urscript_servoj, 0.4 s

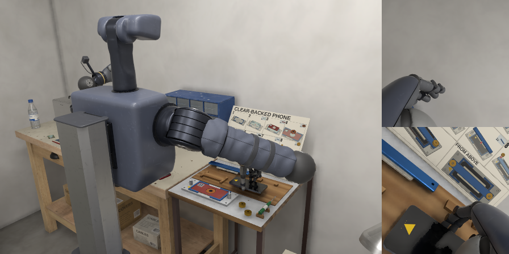R joints 56 48 -83 112 26 -68 75, 517 -174 43, 0 0 -100, 100 0 0, 66, tips 15 5 125, 23 86 126, 7 86 125, -10 41 58, -21 40 53. L joints 32 19 53 134 62 -85 72, 434 406 526, 71 -68 17, -67 -73 -14, 96, tips 15 12 123, 21 -106 124, 4 -106 125, -13 -107 122, -28 -104 102. Torso joints 807. Base. Camera -552 -718 701, 74 59 -32, 61 -79 -4
servoj([0.9724, 0.8385, -1.4528, 1.9514, 0.4510, -1.1815, 1.3051]) # right
rq_move(80) # right
set_thumb([0.015, 0.005, 0.125]) # right
set_index([0.023, 0.086, 0.126]) # right
set_middle([0.007, 0.086, 0.125]) # right
set_ring([-0.010, 0.041, 0.058]) # right
set_little([-0.021, 0.040, 0.053]) # right
servoj([0.5671, 0.3348, 0.9322, 2.3352, 1.0778, -1.4843, 1.2506]) # left
rq_move(0) # left
set_thumb([0.015, 0.012, 0.123]) # left
set_index([0.021, -0.106, 0.124]) # left
set_middle([0.004, -0.106, 0.125]) # left
set_ring([-0.013, -0.107, 0.122]) # left
set_little([-0.028, -0.104, 0.102]) # left
set_torso([0.807])
set_base([0.000, 0.000, 0.0000])

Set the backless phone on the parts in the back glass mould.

servoj([0.9815, 0.7124, -1.4791, 2.1022, 0.4008, -1.4306, 1.4450]) # right
rq_move(118) # right
set_thumb([0.016, 0.022, 0.124]) # right
set_index([0.023, 0.078, 0.126]) # right
set_middle([0.007, 0.077, 0.124]) # right
set_ring([-0.010, 0.041, 0.057]) # right
set_little([-0.021, 0.041, 0.052]) # right
